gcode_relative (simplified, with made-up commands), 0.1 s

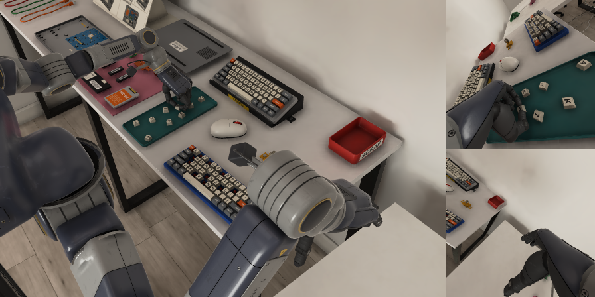R 334 -489 366, 0 0 -100, 100 0 0, 96, tips 15 -12 123, 21 106 124, 4 106 125, -13 107 122, -28 104 102. L 592 264 6, 0 0 -100, -25 97 0, 3, tips 18 -33 106, 18 -59 108, 6 -43 69, -9 -40 61, -21 -40 55. Base. Camera -2 -676 920, 44 55 -71, 74 -67 -5

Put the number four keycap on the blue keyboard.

T2 G91 G1 X0.1 Y-0.2 Z1.5 A0.0 B0.0 C0.0 S0.0
